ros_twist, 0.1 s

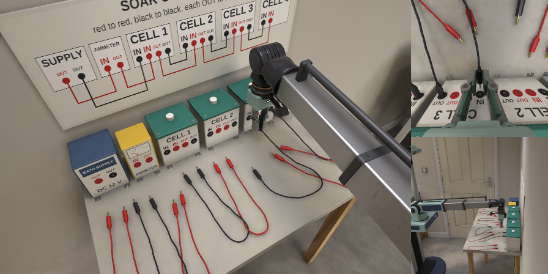R 896 -89 73, 0 0 -100, 0 100 0, 11. Base. Camera 441 306 629, 64 -29 -72, -47 -88 -6

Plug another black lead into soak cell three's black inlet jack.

twist: {linear: {x: 0.005, y: 0.000, z: -0.002}, angular: {x: 0.01, y: 0.06, z: 0.05}}
gripper: {position: 0.000}
cmd_vel: {linear: {x: 0.000, y: 0.000}, angular: {z: 0.00}}
